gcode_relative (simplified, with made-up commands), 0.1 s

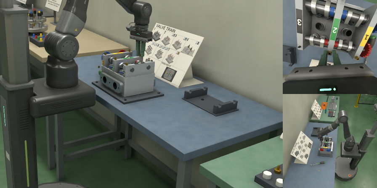R 483 -23 184, 1 0 -100, -27 96 0, 17. Base. Camera -647 -1530 695, 57 74 -36, 81 -59 5

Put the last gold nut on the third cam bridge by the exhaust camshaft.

G91 G1 X0.2 Y0.6 Z7.1 A0.0 B0.0 C0.3 S25.1
